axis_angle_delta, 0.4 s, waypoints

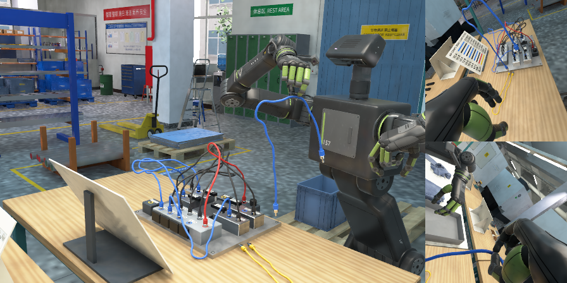R 386 113 496, 30 35 -89, 23 88 42, 0, tips 17 37 107, 20 51 108, 6 45 63, -10 43 56, -22 42 51. L 280 349 347, -18 -16 -97, -65 76 -1, 35, tips 15 -22 124, 24 -72 126, 6 -72 125, -10 -40 66, -22 -39 59. Base. Camera 1087 925 612, -47 -85 -23, -88 47 3

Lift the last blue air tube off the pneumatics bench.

right position: 0.0 0.0 0.0; gripper: 0.1; thumb: 0.1 0.7 -0.4; index: 0.1 -0.8 -0.5; middle: 0.0 0.0 0.1; ring: 0.0 0.0 0.0; little: 0.1 -0.1 0.1
left position: 0.0 0.0 0.0; gripper: 3.4; thumb: 0.0 0.1 0.0; middle: 0.0 0.0 0.0; ring: 0.0 0.0 0.0; little: 0.0 0.0 0.0
base: 0.0 0.0 0.0
